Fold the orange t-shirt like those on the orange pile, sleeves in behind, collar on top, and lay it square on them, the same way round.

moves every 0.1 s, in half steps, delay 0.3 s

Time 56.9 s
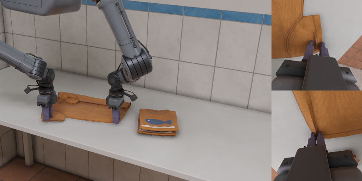C522 R485687614500600500525500597005e504591542 L404687616500600499475499403022e345579579

L498504501502500499495
R500504500500500500490
hold
R500504500
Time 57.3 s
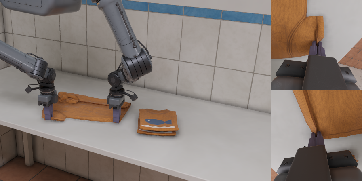C522 R485687615500600500526500597005e504591542 L404687617500600500475500403005e345579579

L498504501500502500490
hold
hold
Re490504497
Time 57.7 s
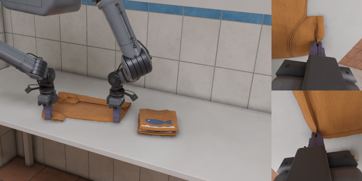C522 R485687615500600500526500597004e504591542 L404687617501600500475500403004e345579579

Re476510488
Re464512483
Re461512482
Re463512485 L498502501
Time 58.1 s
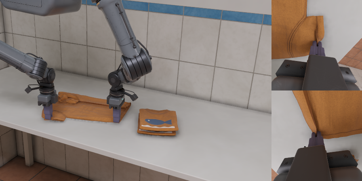C522 R485687615500600500526500597004e501592541 L404687617501600500474500403004e345579579

R499500498497500500500 L498494501498500501500
R500498500 L500484503497500502500
R501496502496500501500 L502476506494500502500
R500492503494500502500 L502472509494500502500
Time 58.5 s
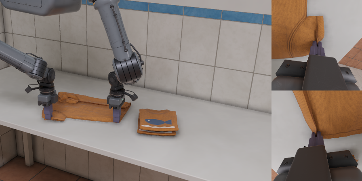C522 R485687615500600500526500597004e494595538 L404687617500600500474500403004e345579579

R499490506492500503500 L503470513494500502500
R502490506491500502500 L505468516491500502500
R503490508491500502500 L507468522491500502500
R503488510491500502500 L507468528491500505500
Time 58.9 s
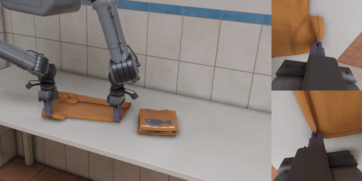C522 R485685615499600496526504597004e491596541 L405681619499600496474496403003e344580581

R504488512488500501500 L509468534488500504500
R505488516487500503500 L512468539487500503500
R505490516485500504500e454510558 L513470543487500503500
R505490516485500504500e451508561 L512472549485500504500
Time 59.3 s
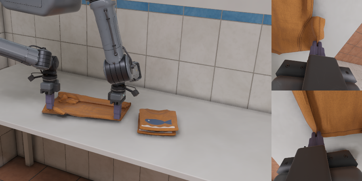C522 R486683617498599489526511596004e485599548 L406674624497599489474489404003e342586590

R505490519485500504500e458504563 L515476552484500505500
R505492519485500504500e465500563 L516480556484500505500
R505494519482500504500e475496560 L516486556484500505500
R505494519482500504500 L515490555484500505500
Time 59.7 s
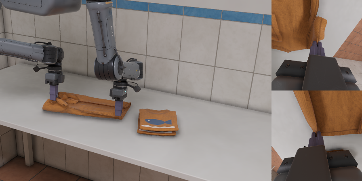C522 R487680621495598479525521594004e475601562 L409667634495598479475478406003e342594608

R505496519485500504500 L516496556485500504500e544518547
R505498519485500504500 L516500556485500504500
R506498518485500504500 L515506552485500504500
R504500518485500504500 L512512549485500504500
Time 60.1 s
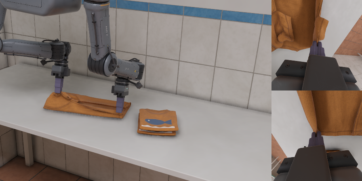C522 R487679625491594467524534591004e472599574 L412664647491594467476466409003e350598620

R504502515485500504500 L512516544487500503500
R504504515488500504500 L511518540488500504500
R504504512490500503500 L507522532490500503500
R503506508491500502500 L508524527491500502500
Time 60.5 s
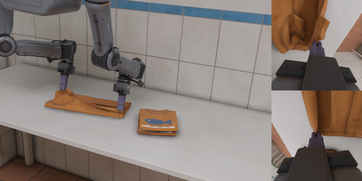C522 R488679629488589457523545586004e476596584 L415666658488589457477455414003e362601627

R502506506491500502500 L506524521492500503500
R502506506491500502500 L505526516492500503500
R502506506494500502500 L503526513494500502500
R500508503494500502500 L502524509496500501500
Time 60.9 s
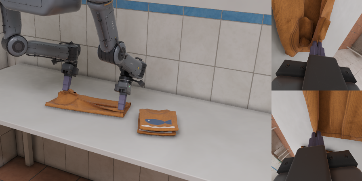C522 R489680632487585450522552583004e481592591 L417671665487585449478448418003e371601632

R500508500 L501524504496500501500
R501506502498500501500 L501522504
R500504500498500501500
hold
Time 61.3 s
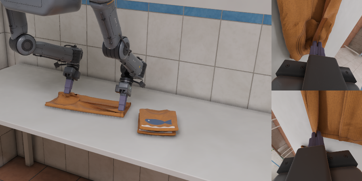C522 R489682633486582445521557580004e484590595 L417676667485582445479443420003e378601635

L499500498
L499500498498500501500
hold
hold
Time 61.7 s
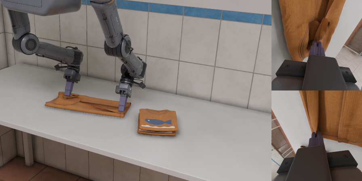C522 R490682633485582445521557579004e485589596 L418678668485582445479443421003e379600635

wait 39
R500498500
R501496502 L502500503
R501496504 L504498505
R502494506497500500500 L505496509
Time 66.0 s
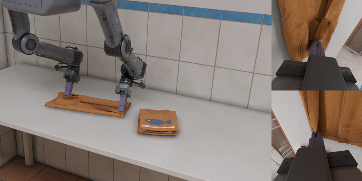C522 R490682633485582445521557579004e485589596 L418678668485582444479442421003e379600635

R502494506 L503496510
R501496504
L500500500499500498500
hold
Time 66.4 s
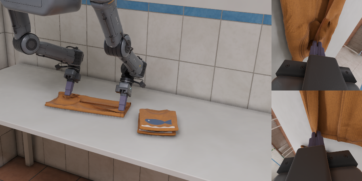C522 R490681634485582444521558579004e485588597 L418678669485582444479442421003e380600636

L500500500
hold
R500500500500500500522 L500500500500500500523
L500500500
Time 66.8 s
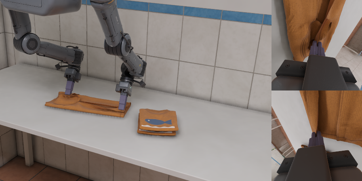C522 R490681634485582444521558579004e485588598 L418678670485582444479442421003e380600636

hold
hold
hold
hold
hold
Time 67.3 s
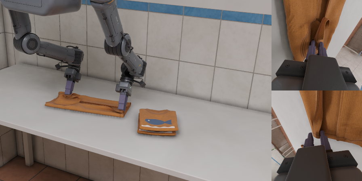C522 R490681634485582444521558579026e485588598 L418678670485582444479442421026e380600636

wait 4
Re485514484
Re475522471
Re475520471
R500500500e480516475
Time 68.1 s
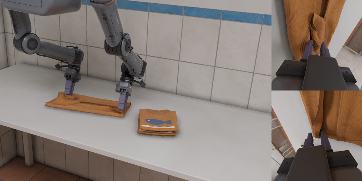C522 R490681634485582444521558579026e484589596 L419678670485582444479442421026e380600636

Re483512478
Re485510481
hold
Re491508485
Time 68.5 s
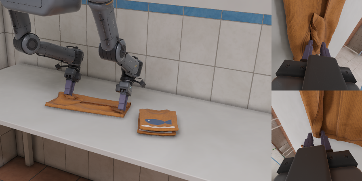C522 R490681634485581444521558579026e479593591 L418678670485582444479442421026e380600636

R501500502502500499500 L501498502
R501496504504500499500 L502494506504500499500
R506490511504500499500 L506488511506500498500
R507486515504500499500 L505482514504500499500
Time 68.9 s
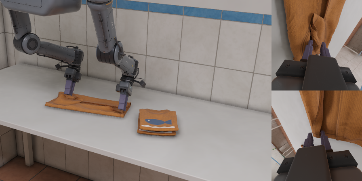C522 R490681634485582444521558579026e477594588 L418678670485582444479442421026e380600636

R505482519506500498500 L505478516507500499500
R504478518509500498500 L507474515509502498500
R503474513510500497500 L507474512510500497500
R501470512516500495500 L506472511515500496500e471502502
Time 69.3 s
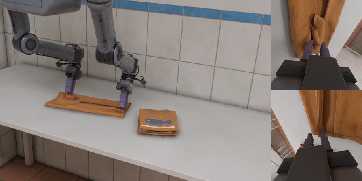C522 R491678637486584448522554581026e476595587 L420674673486585448478447418026e378601637

R499468508519500495500 L506470508519500495500e464502500
R495464504519500495500 L505468504521500494500
R496462501521500494500 L507468502519500492500
R496462501519500495500 L507470502519500495500
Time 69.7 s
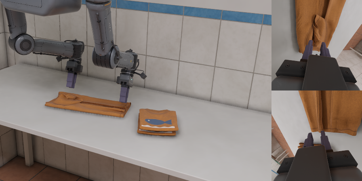C522 R491671640489590458523543587026e473598580 L421667675488590459477457413026e371601637

R496462498516500495500 L506472501518500496500
R496462498516500495500 L506472501516500495500
R495466496515500496500 L506474501515500496500
R496470498513500497500e490504467 L506476498513500497500
